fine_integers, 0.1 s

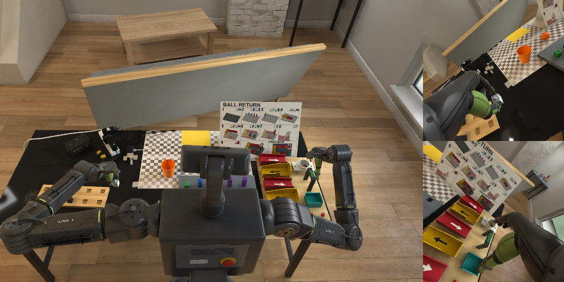R 402 -472 223, -2 0 -100, 100 1 -2, 96, tips 15 -12 123, 21 106 124, 4 106 125, -13 107 122, -28 104 102. L 372 379 165, -1 -16 -99, -99 11 -1, 7, tips 15 -31 124, 15 -60 125, 7 -45 62, -11 -43 56, -22 -42 51. Base. Camera -448 56 1247, 70 -6 -71, -4 -100 5
40211,-47203,22288,-22031,-22200,162,9600,1502,-1210,12305,2109,10571,12422,396,10638,12530,-1254,10678,12160,-2816,10443,10219,37205,37891,16528,20169,-22512,1658,692,1517,-3058,12398,1550,-6029,12547,662,-4470,6250,-1054,-4263,5593,-2220,-4213,5101,0,0,0

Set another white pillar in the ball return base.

40217,-47198,22295,-22030,-22199,161,9600,1492,-1200,12307,2112,10562,12425,393,10631,12533,-1256,10666,12164,-2816,10434,10224,36055,32107,15146,16864,-24814,1456,0,1679,-4399,11998,1752,-4726,12128,658,-4470,6239,-1073,-4280,5560,-2166,-4177,5099,14,6,4
